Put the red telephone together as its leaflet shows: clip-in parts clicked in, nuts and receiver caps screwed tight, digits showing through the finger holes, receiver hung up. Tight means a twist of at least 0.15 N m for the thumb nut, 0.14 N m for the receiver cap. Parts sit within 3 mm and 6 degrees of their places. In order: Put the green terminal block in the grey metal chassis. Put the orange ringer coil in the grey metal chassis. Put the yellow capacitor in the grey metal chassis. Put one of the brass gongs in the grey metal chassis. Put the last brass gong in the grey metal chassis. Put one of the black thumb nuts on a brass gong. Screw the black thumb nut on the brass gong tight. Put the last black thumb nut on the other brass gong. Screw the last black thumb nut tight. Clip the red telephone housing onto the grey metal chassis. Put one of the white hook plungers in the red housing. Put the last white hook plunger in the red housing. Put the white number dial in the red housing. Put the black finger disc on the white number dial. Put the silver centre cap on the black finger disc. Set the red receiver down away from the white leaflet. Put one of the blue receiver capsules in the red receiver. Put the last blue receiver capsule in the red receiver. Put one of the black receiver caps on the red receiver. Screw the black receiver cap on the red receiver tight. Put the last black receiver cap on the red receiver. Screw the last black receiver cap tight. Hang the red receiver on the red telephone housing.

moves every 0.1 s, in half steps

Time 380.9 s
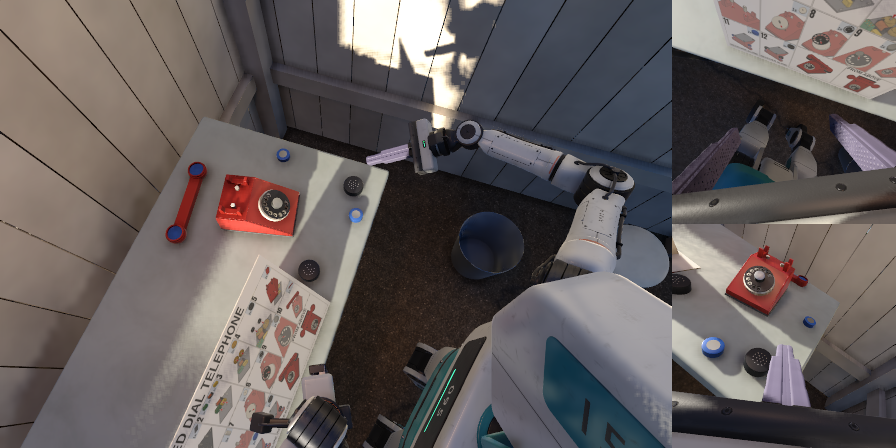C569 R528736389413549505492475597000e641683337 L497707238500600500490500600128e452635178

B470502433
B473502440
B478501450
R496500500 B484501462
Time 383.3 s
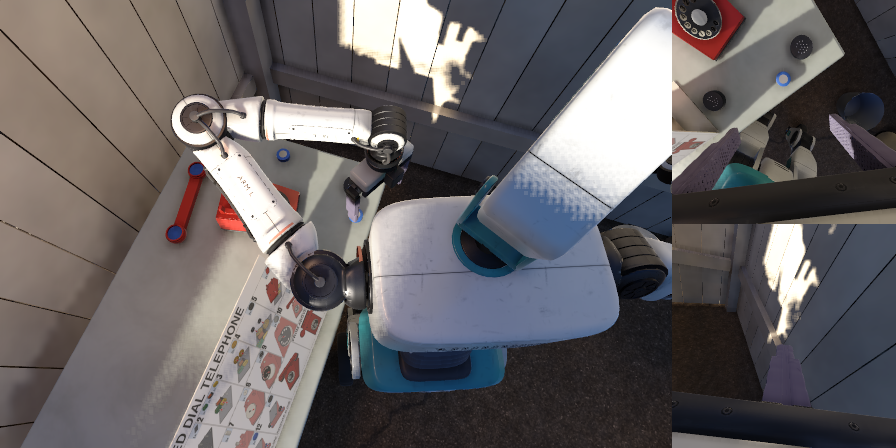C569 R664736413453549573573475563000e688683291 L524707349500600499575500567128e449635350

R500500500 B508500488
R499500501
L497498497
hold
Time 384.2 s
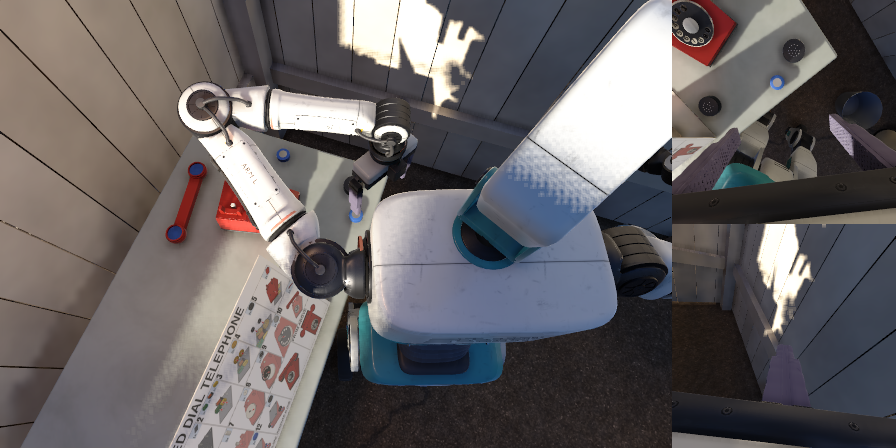C569 R666736413454549574575475562000e688683291 L525707352500600500576500565128e450635354

E548506
E582511
E612514
E630517
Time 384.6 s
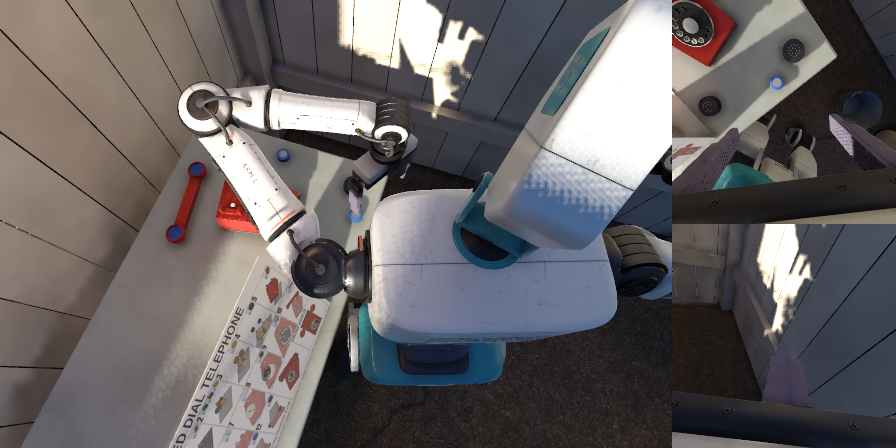C569 R666736413454549574575475562000e688683291 L525707352500600500576500565128e450635354

E635517
E624516
E600512
E566508
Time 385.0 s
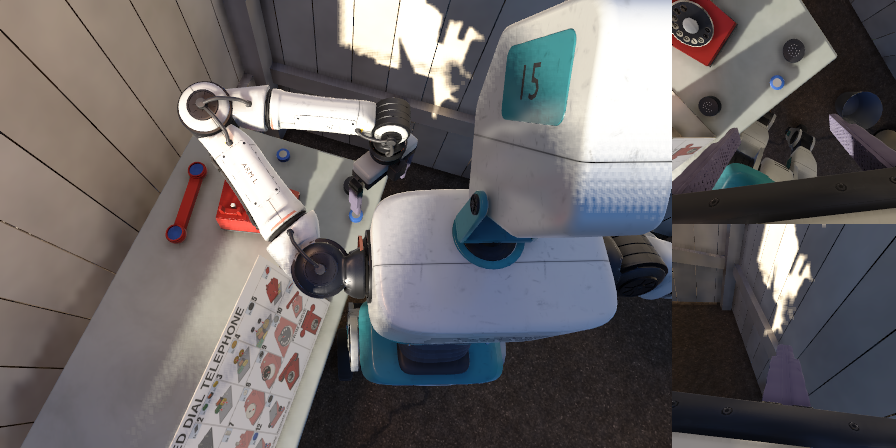C569 R666736413454549574575475562000e688683291 L525707352500600500576500565128e450635354

hold
hold
hold
hold
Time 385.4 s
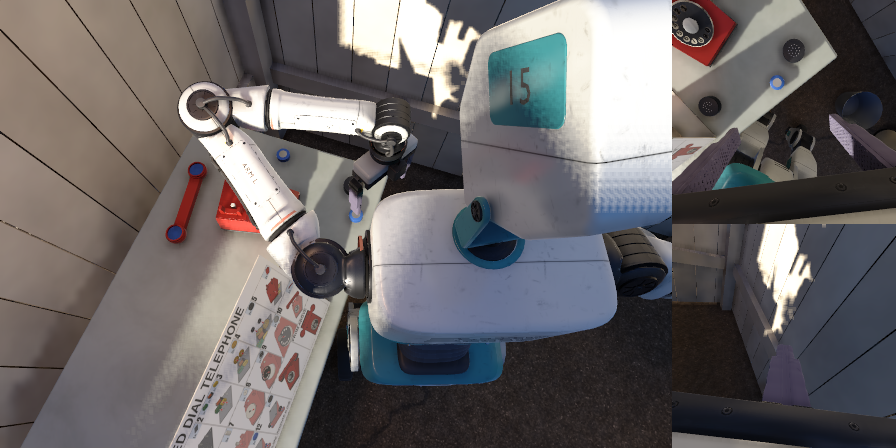C569 R666736413454549574575475562000e688683291 L525707352500600500576500565128e450635354

hold
hold
L473506503500492500460
L442514508500480500460
L417520512500470500460
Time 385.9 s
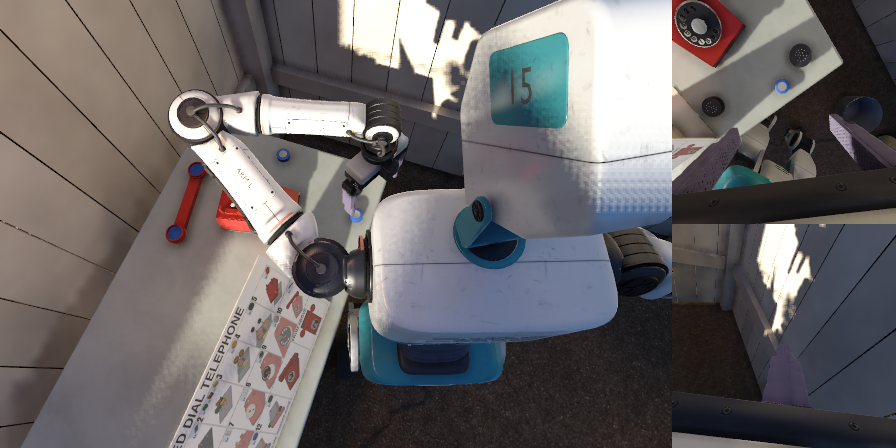C569 R666736413454549574575475562000e688683291 L521708352500600500573500568128e444638349

L402522513500464500460
L398524515500458500460
L398524513500454502472
L400524515500452502500
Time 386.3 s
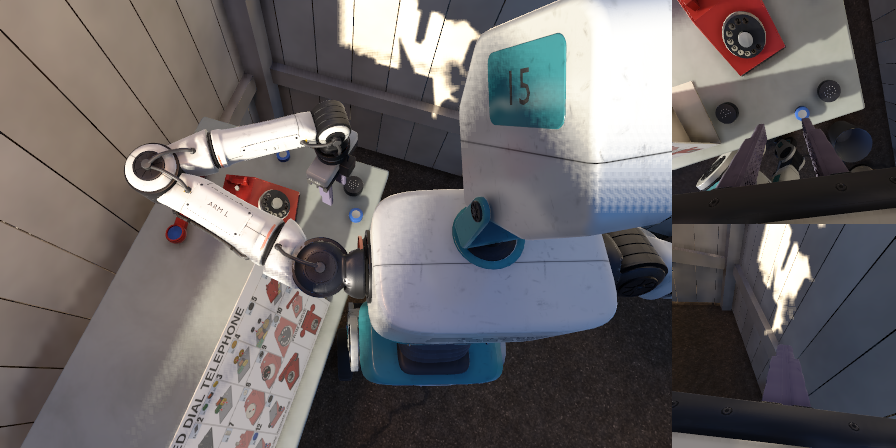C569 R666736413454549574575475562000e688683291 L497713356501600499546500589052e426646329

L400524515500450502500
L398524515500448502500
L398524515502444502500
L398524515502444502500
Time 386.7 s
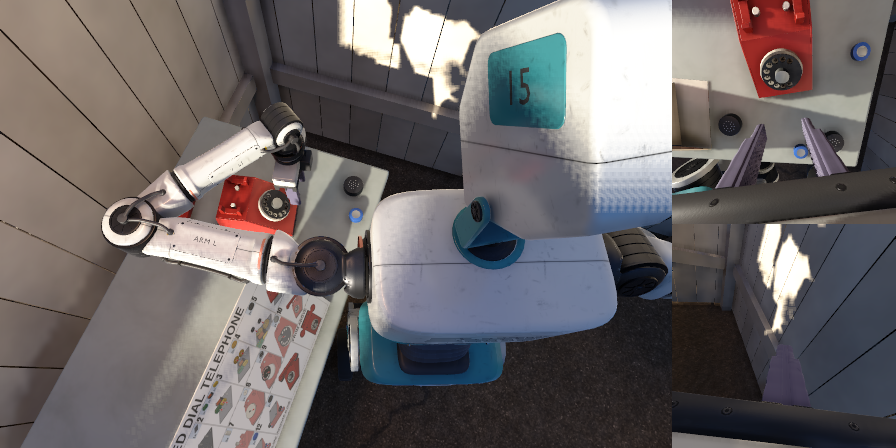C569 R666736413454549574575475562000e688683291 L475719359501600500508500600052e419653308

L400524515500444502500
L400524515500442502500
L398524515500442502500
L398522515502442502500
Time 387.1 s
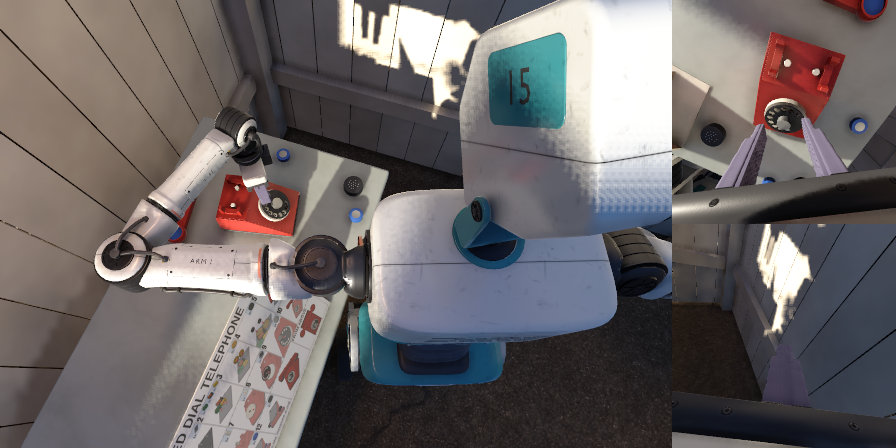C569 R666736413454549574575475562000e688683291 L452724362501600499464501593052e418655295

L400522515502442502500
L400524517500444502500
L400524517500446502500
L400524515502448502500
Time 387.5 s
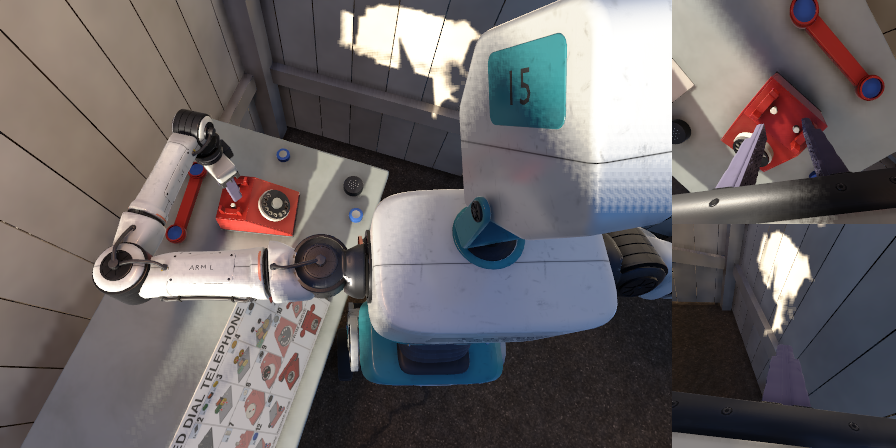C569 R666736413454549574575475562000e688683291 L433729365501600499432501573052e418656292

L398526513502450502500
L400528515502452502500
L402532515500456502500
L406538516500460500500
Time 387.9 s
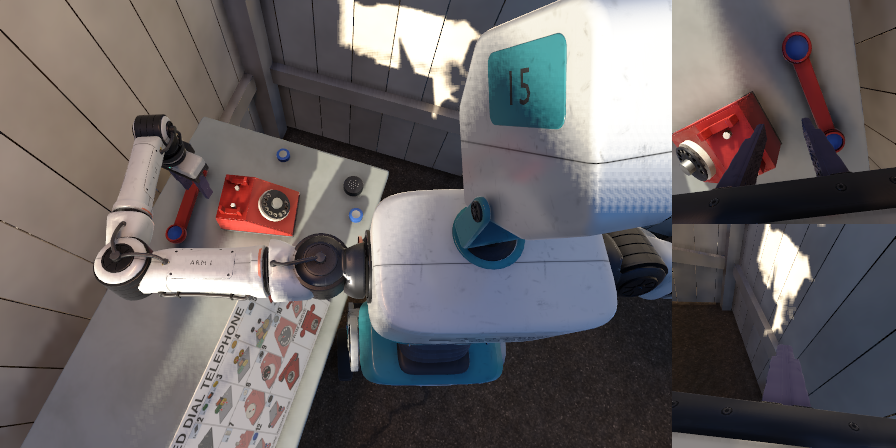C569 R666736413454549574575475562000e688683291 L408736368501600499408501539052e418656295

L414546515502464500500
L439556510502474502500
L468556507502484502500
L489536504e501498516
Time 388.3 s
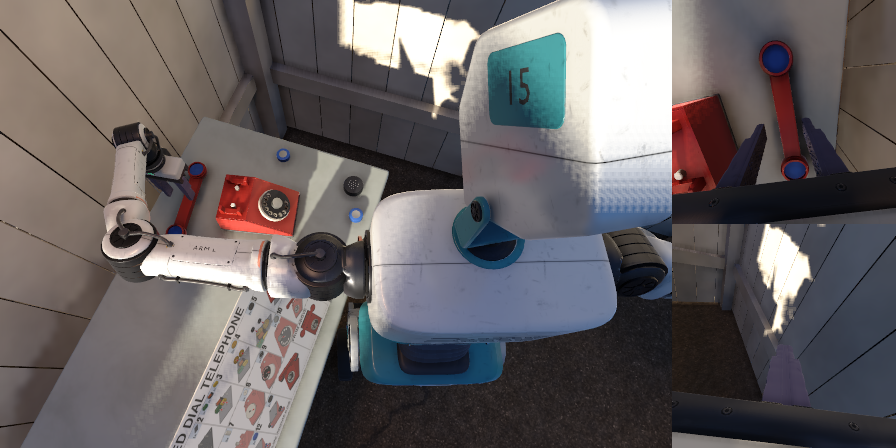C569 R666736413454549574575475562000e688683291 L394745370501600500402501520052e418657303

hold
L502500500500500502500
L502500500
hold
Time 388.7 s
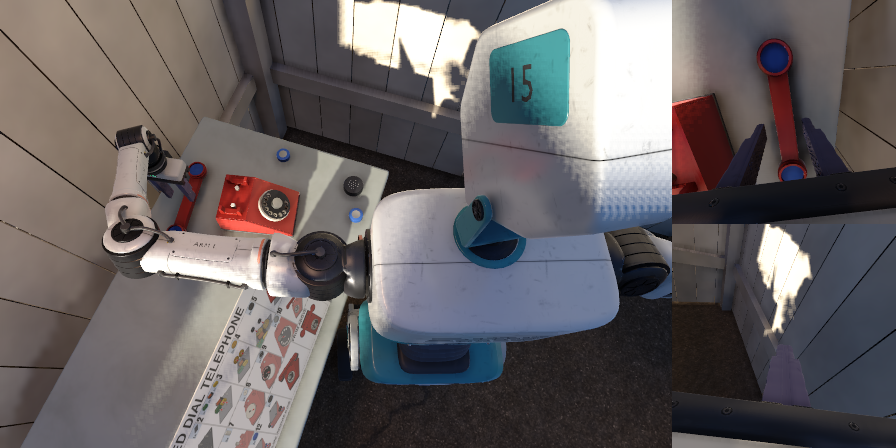C569 R666736413454549574575475562000e688683291 L394748370500600500402500518052e418656304

L500506502
L500534502
L502560502
L501556504
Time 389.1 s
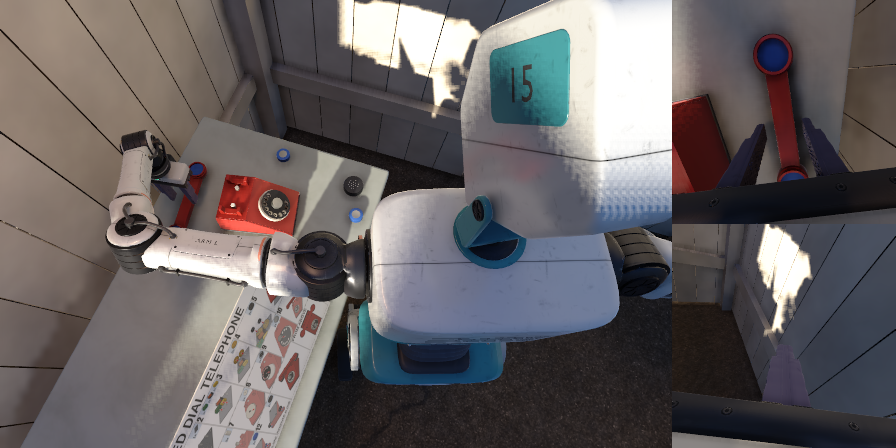C569 R666736413454549574575475562000e688683291 L394755371500600500402500518052e419658307

L500538502502500500500
L500524500
L500518498
L500510500
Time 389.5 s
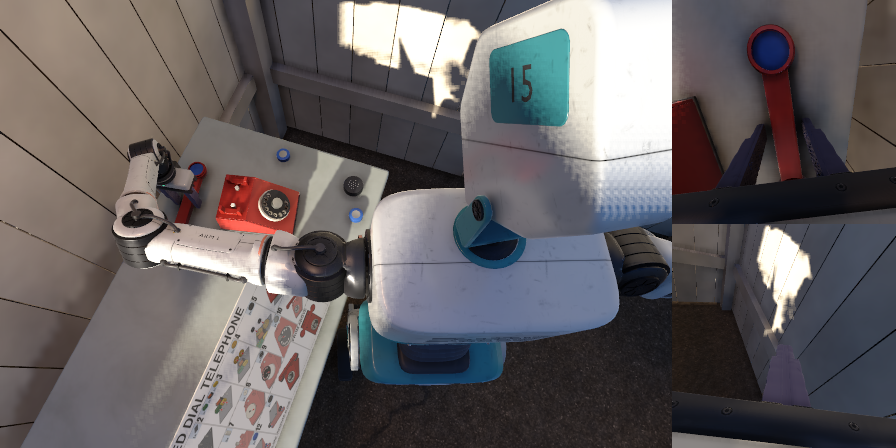C569 R666736413454549574575475562000e688683291 L394762371500600501402500518052e419659309

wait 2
L500500500500500500460
L500500500500500500460
L500500500500500500460
hold
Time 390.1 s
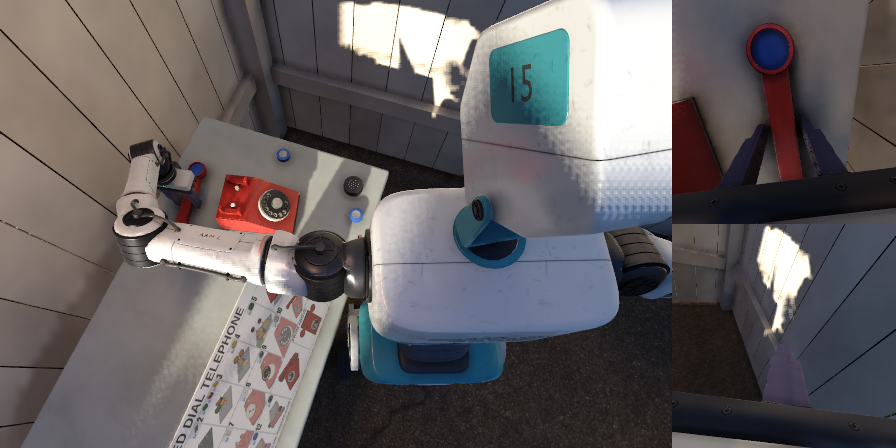C569 R666736413454549574575475562000e688683291 L394762371500600501402500518050e419660309

L500500500500500500460
L500500500500500500469
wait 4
L497472493500502500500
L491446480500506500500
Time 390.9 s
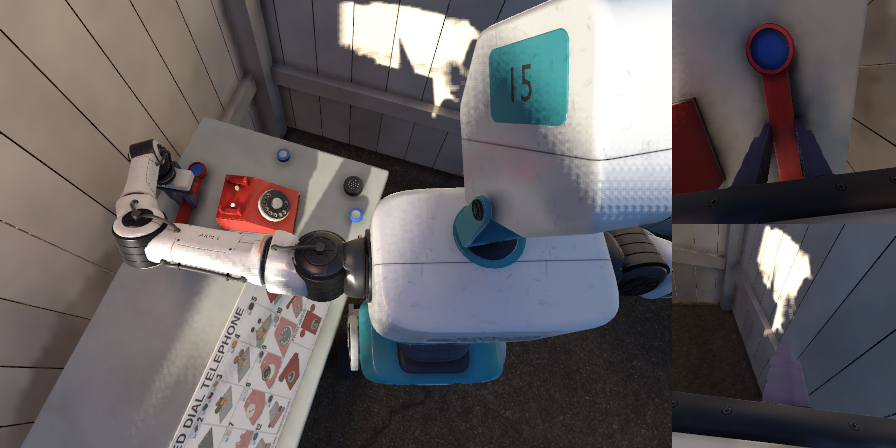C569 R666736413454549574575475562000e688683291 L393760370500600500402500519031e419659308

L478444450500512500500
L467460419500516498500
L460476402500518498500
L463488396498522500500
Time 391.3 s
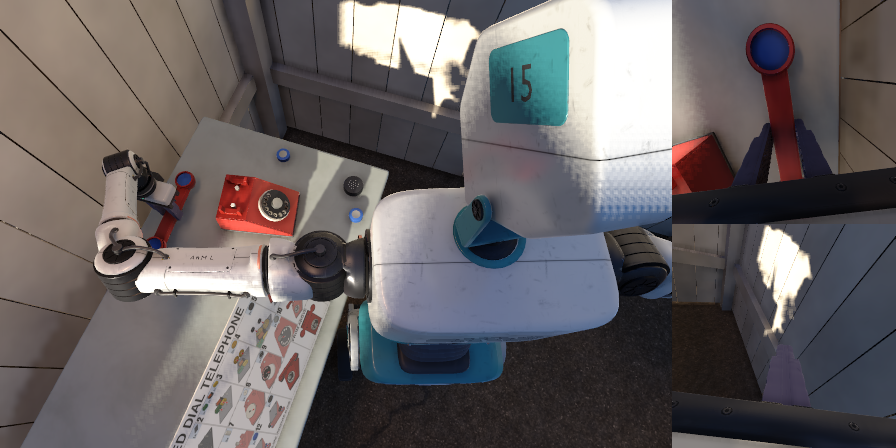C569 R666736413454549574575475562000e688683291 L387751355500600501405500530031e418655292

L478496395498524500500e506486418
L494496393500524500500e514488411
L520496396500524500500e523484403
L547496403498524500500e528480407
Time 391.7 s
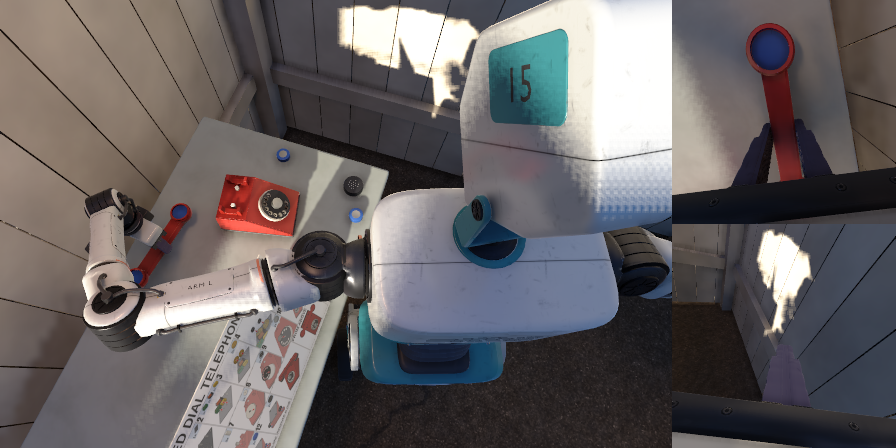C569 R666736413454549574575475562000e688683291 L385750334500600501411499545031e421651272

L568498414498524500500e533480414
L580500427500522498500
L585510432500520498500
L580522439498518498500
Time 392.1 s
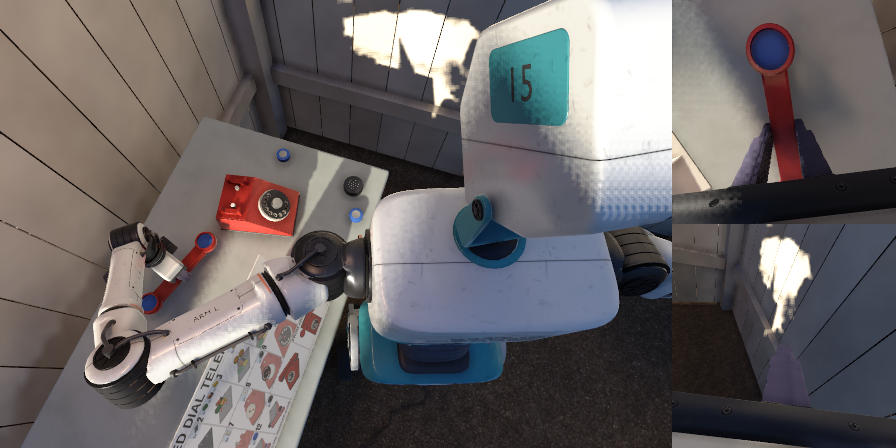C569 R666736413454549574575475562000e688683291 L402751314500600501421499562031e429646254

L556538459498512498500e517496474
L528548479500506500500
L512536492500504500500
L505514497
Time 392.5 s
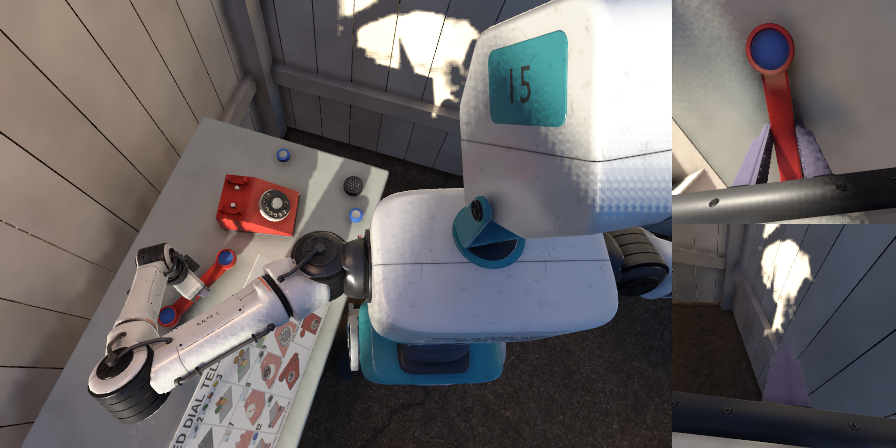C569 R666736413454549574575475562000e688683291 L410759308500600501426499567031e431646252

L500502500
hold
hold
hold
L500504500
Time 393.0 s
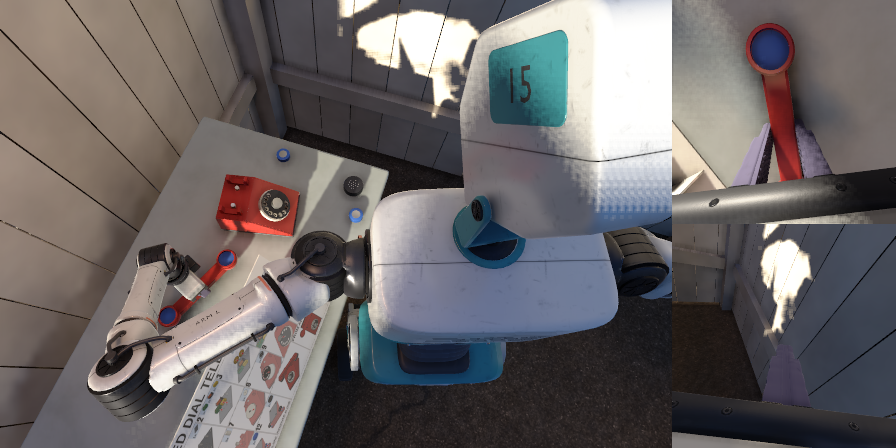C569 R666736413454549574575475562000e688683291 L410760308500600500426500567031e430646252

L500510500
L500510502
L500506502
L500504500
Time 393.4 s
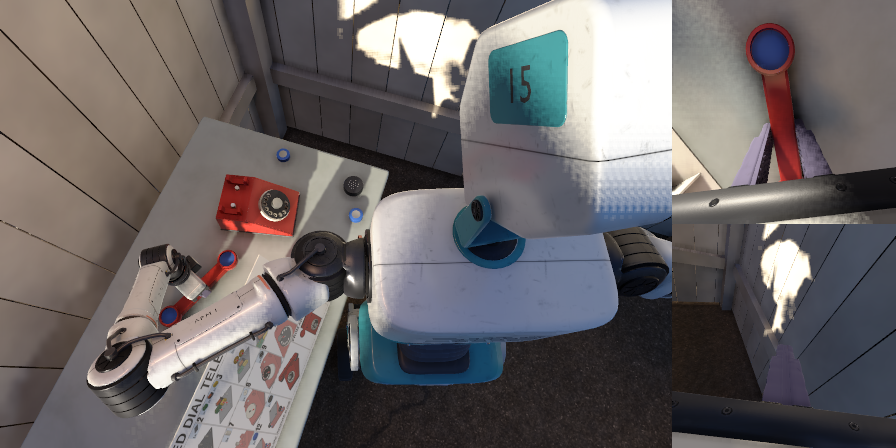C569 R666736413454549574575475562000e688683291 L410762308500600500426500567031e429647253

L500504498
hold
hold
L500502500500500500514
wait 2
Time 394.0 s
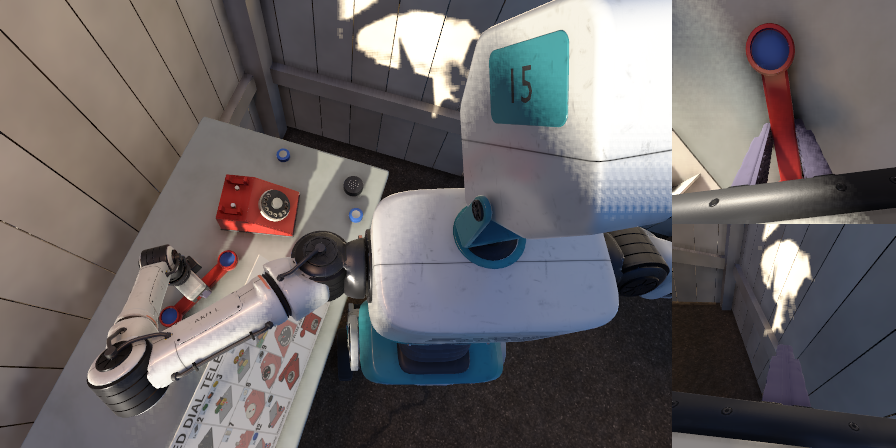C569 R666736413454549574575475562000e688683291 L411762308500600501426500567031e429647253

hold
hold
L500500500
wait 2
L500470500
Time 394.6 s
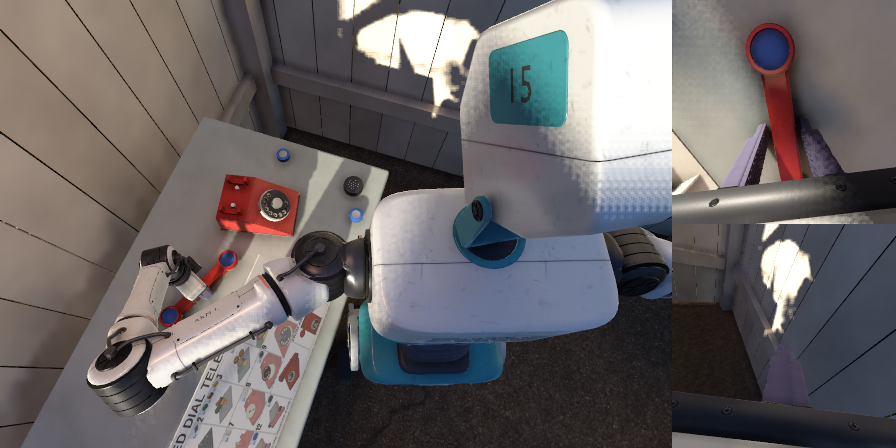C569 R666736413454549574575475562000e688683291 L410763308500600501426500567045e429647253

L501436504500500500515e522484469
L506412513e524480468
L514404527500502500500e518476479
L523408545e505484497
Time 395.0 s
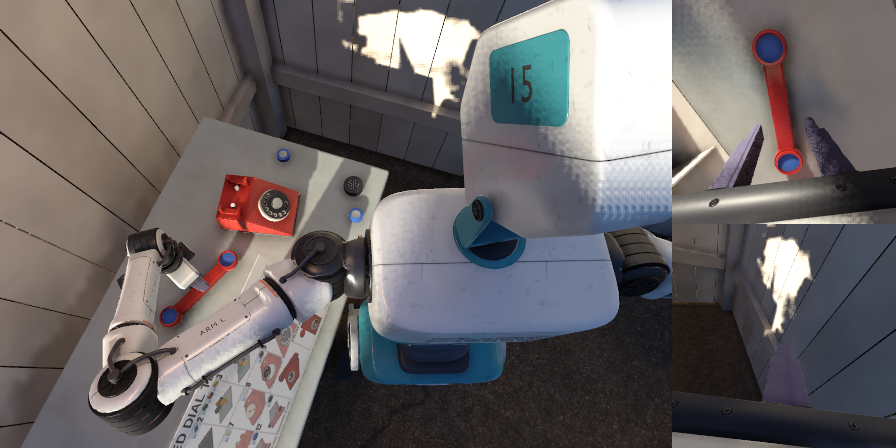C569 R666736413454549574575475562000e688683291 L412743312500600501426499567060e434642248

L533420565498504500500
L541440580
L545458591500504498500
L548472598500504498500
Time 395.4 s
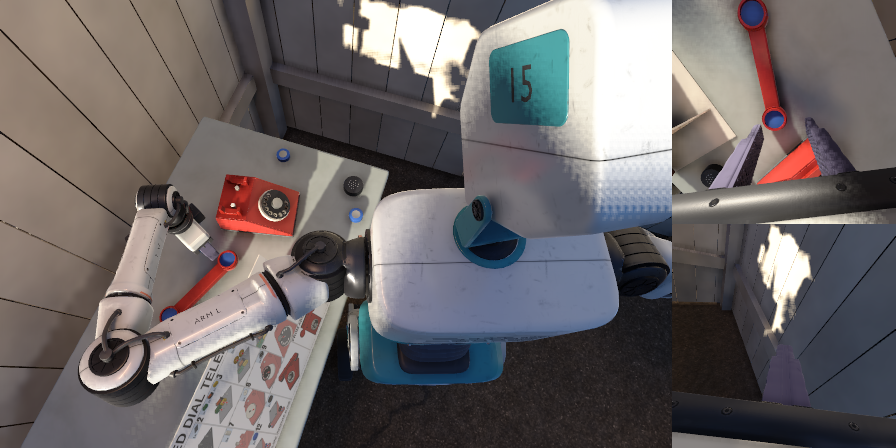C569 R666736413454549575575475562000e688683291 L420731328500600500428500569060e429642256

L548482598500504500500e457526586
L550488600500504500500e460530588
L550488600e467532598
L550490600500504500500
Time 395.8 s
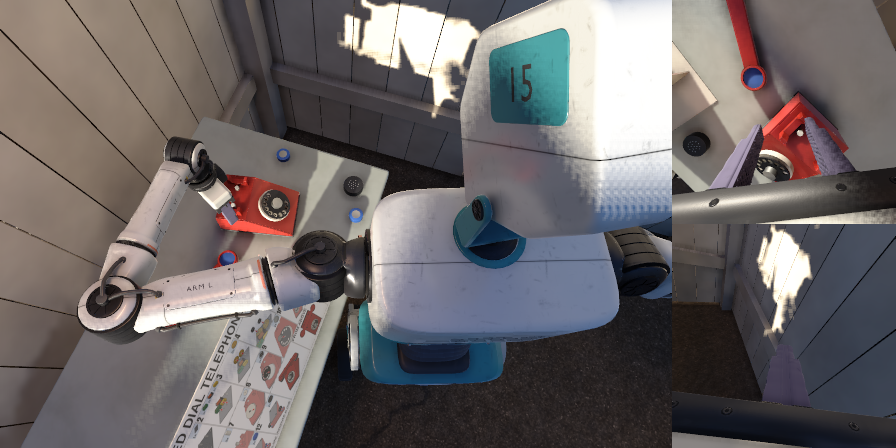C569 R666736413454549574575475562000e688683291 L432727352500600500430500571060e420648276

L550490600
L550492598502504500500
L548490598502504500500
L548490600500504500500
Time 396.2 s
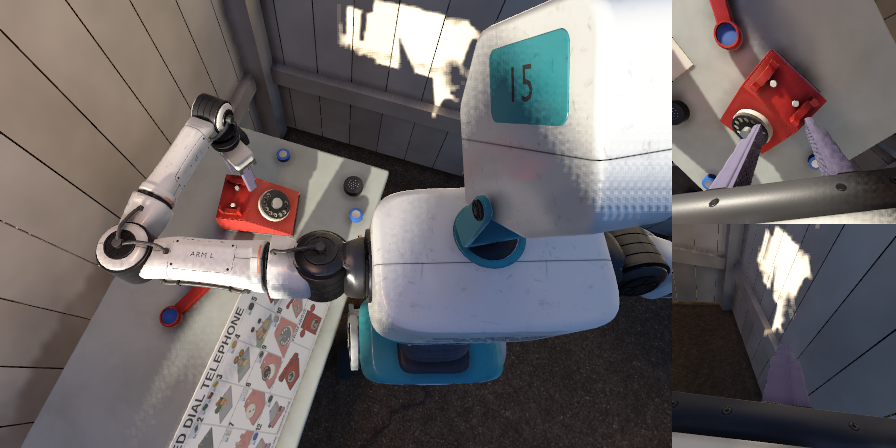C569 R666736413454549574575475562000e688683291 L442725371500600500432500573060e418655300

L550494600500504500500
L550500598502504500500
L548508598502504500500
L547526593502504500500e541516592
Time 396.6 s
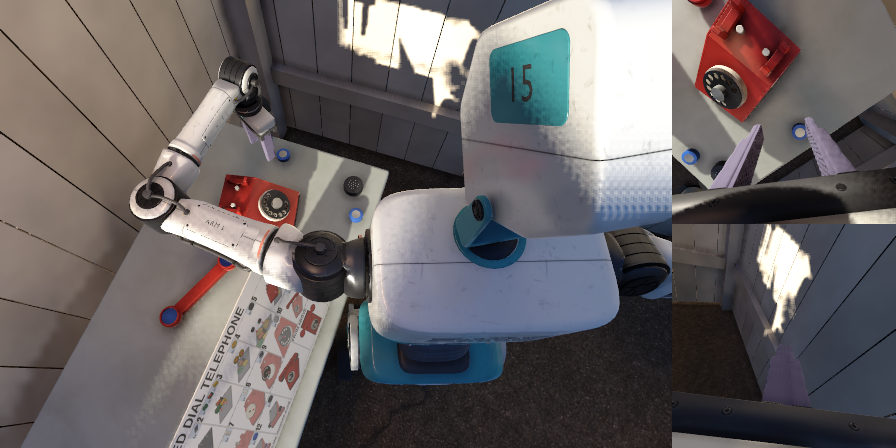C569 R666736413454549574575475562000e688683291 L454726396500600499434501575060e424660324

L542548586e543516581
L533572567502502500500
L522590547502504500500
L510590524
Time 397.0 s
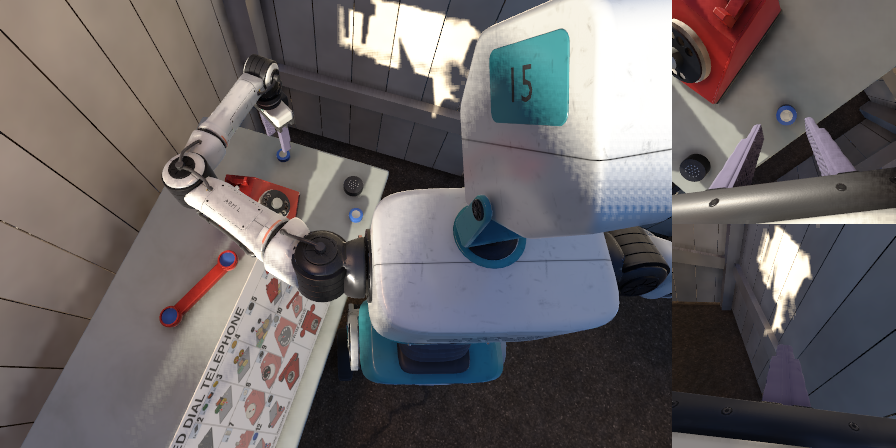C569 R666736413454549574575475562000e688683291 L461742409500600499436501577060e433666339

L503574509
L498542500
L500514500
L500502500
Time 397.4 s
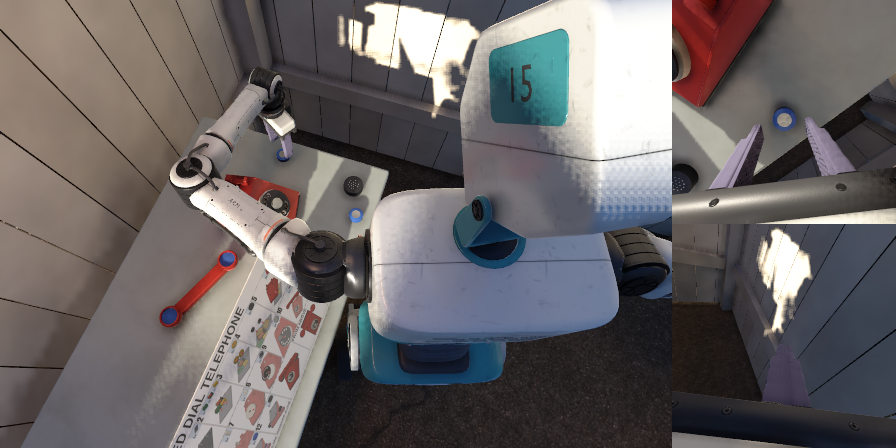C569 R666736413454549574575475562000e688683291 L461750409500600500436500577060e435670340

hold
hold
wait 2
L498500498
hold
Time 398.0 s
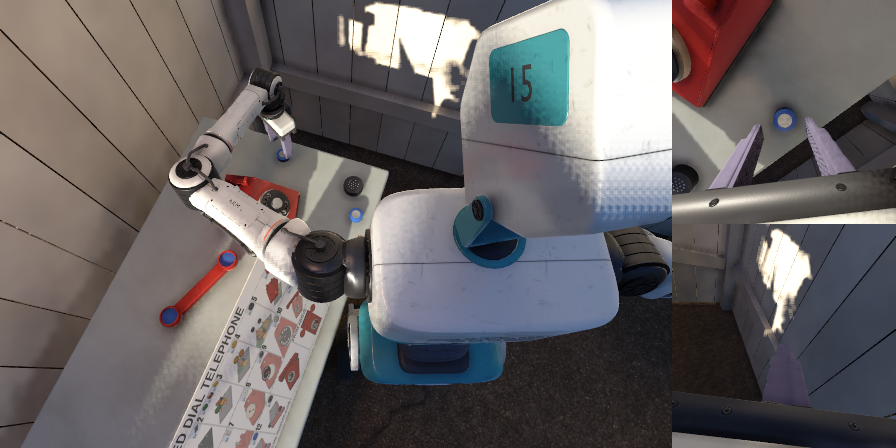C569 R666736413454549574575475562000e688683291 L461750409500600500436500577060e435670340

hold
hold
L500530502
L499558504
L502552502
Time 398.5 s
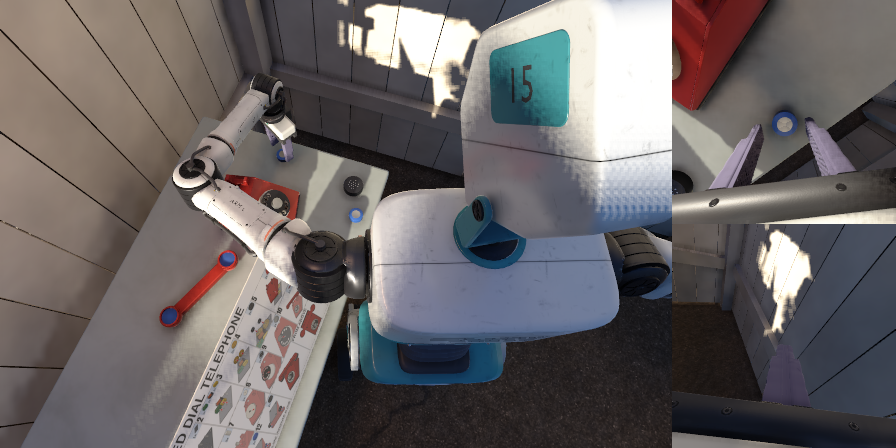C569 R666736413454549575575475562000e688683291 L461755409500600500436500577060e436672341

L500528502
L500514500
L500510500
L500506500
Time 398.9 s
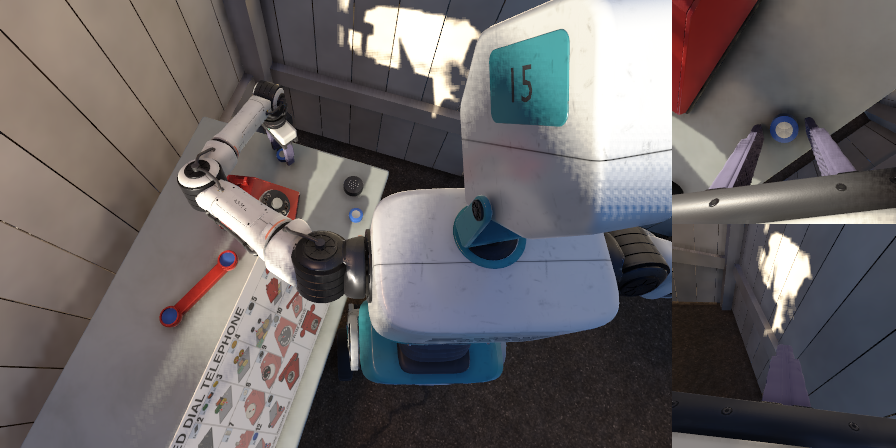C569 R666736413454549574575475562000e688683291 L461761409500600500436500577060e437674341

hold
L500500500
L500500500500500498460
L500500500500500498460
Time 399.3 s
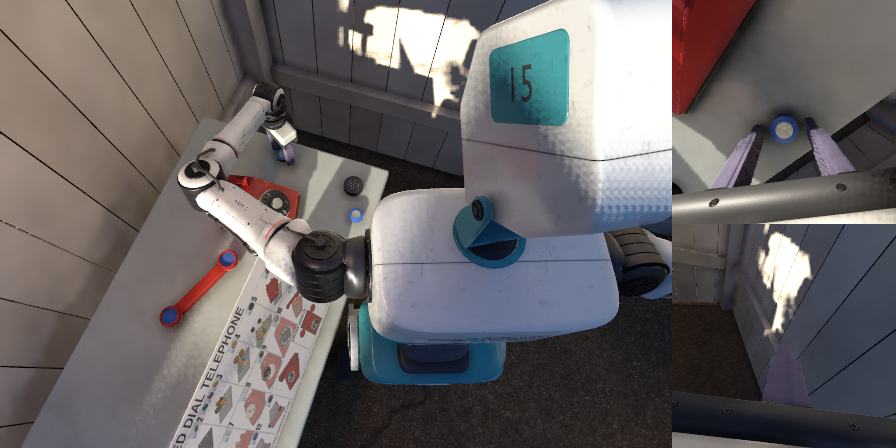C569 R666736413454549574575475562000e688683291 L461761409501600500436500577060e437674341

L498500500500500500460
hold
hold
hold
hold
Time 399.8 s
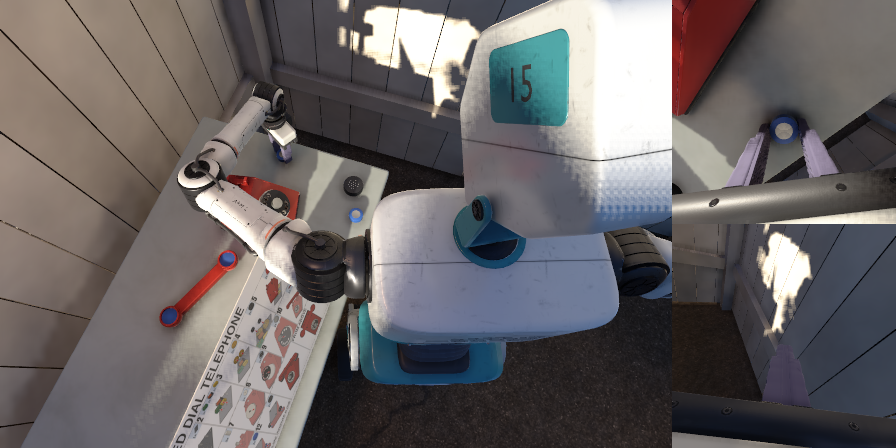C569 R666736413454549574575475562000e688683291 L460761409500600500436500577039e437674341

L502500500500500500461
hold
hold
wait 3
L498468500500504500500
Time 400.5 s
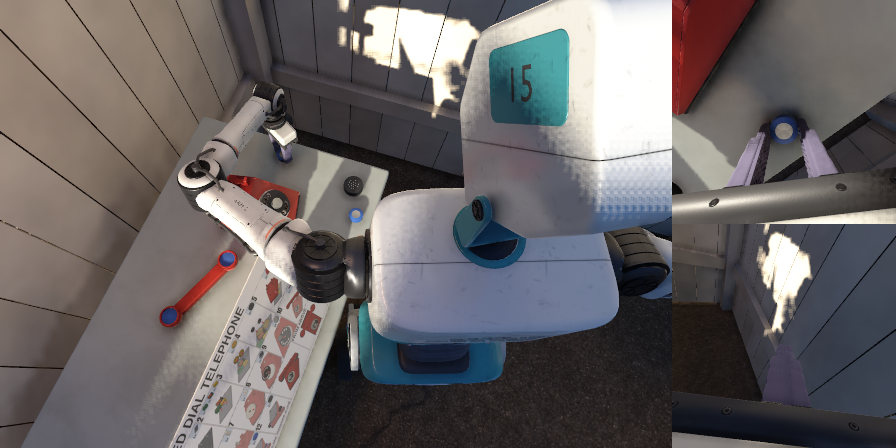C569 R666736413454549574575475562000e688683291 L461761409500600500436500577038e437674341

L499436496500508500500
L499412482500514500500
L499406461500520500500
L497416437498526500500
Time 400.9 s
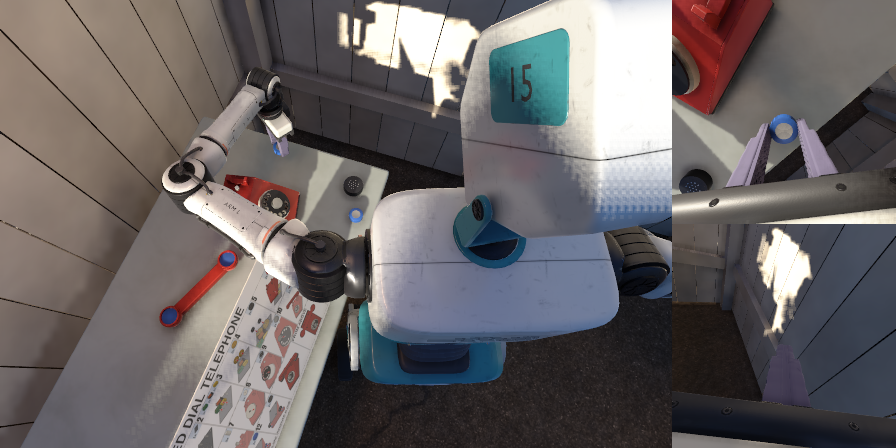C569 R666736413454549574575475562000e688683291 L460744405500600501444499583038e431667336

L496436416498530500500
L495460402498532500500
L494478393498534500500
L495492388496536499500
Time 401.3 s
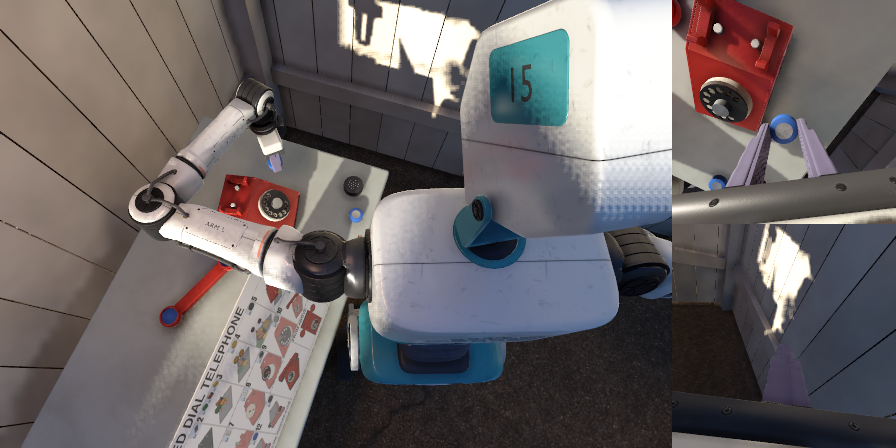C569 R666736413454549574575475562000e688683291 L459734385500600501466499594038e422661319

L496502386496536499500
L495506388498536500500
L491508387498538500500
L487508388498538498500
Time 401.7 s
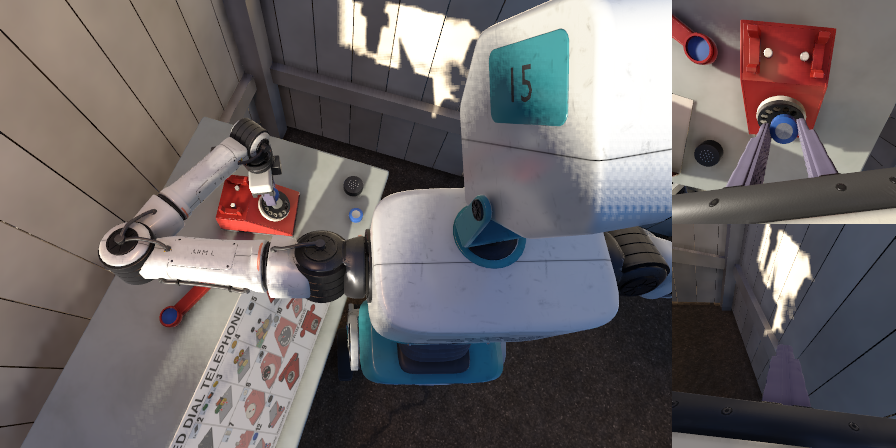C569 R666736413454549574575475562000e688683291 L458734363499600501489499599038e418655298

L480508391498536498500e505460389
L468510395498534500500
L452512404498534500500
L431514421498532500500
